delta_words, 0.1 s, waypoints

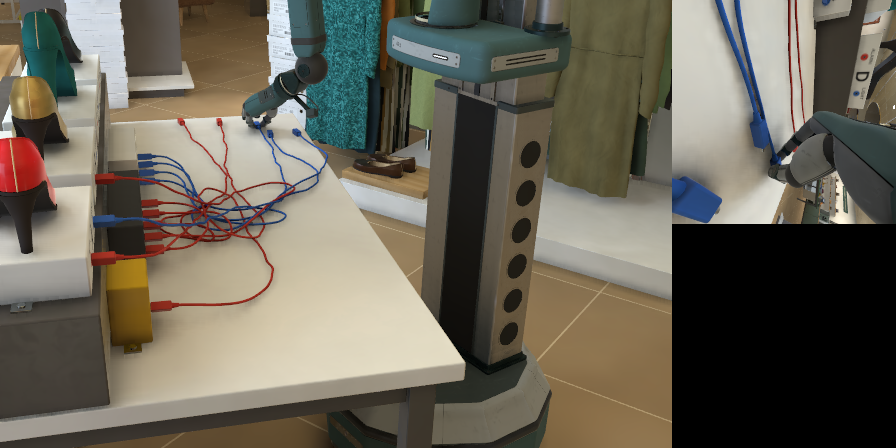R -183 613 1977, -14 72 68, -96 6 -27, 2, tips 15 34 125, 16 59 126, 6 43 74. Base. Camera 628, 1 41 91, 100 -2 0

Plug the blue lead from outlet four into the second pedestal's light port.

R right 1 down 2 tipnear 1 tipright 1 close 2t501514495i503484494m501500497 B500500499
